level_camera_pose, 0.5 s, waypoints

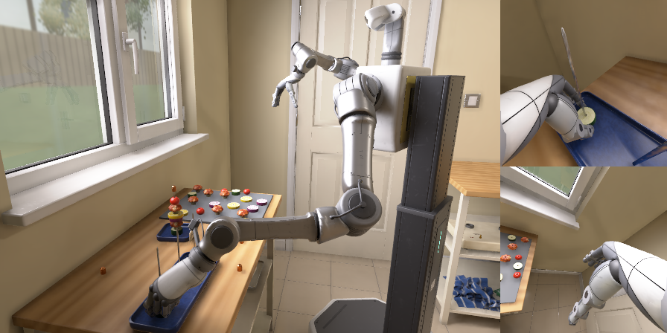R 165 107 1566, 0 100 0, -73 0 69, 104, tips 9 -10 133, 25 112 135, 7 113 135, -11 113 131. L -211 511 644, -32 91 27, 65 0 76, 22, tips 14 -22 134, 17 -73 135, 7 -48 68, -11 -47 60. Base. Camera 536, 0 26 97, 100 1 0
R541527641500600500427500569104t500500500i500500500m500500500r500500500 L447628411468591527565500576022t500500500i500500500m500500500r500500500 B500500500

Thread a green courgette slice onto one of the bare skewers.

R541527642500600500427500569104 L447628411468591527565500576024t500501500i500499501r500501500
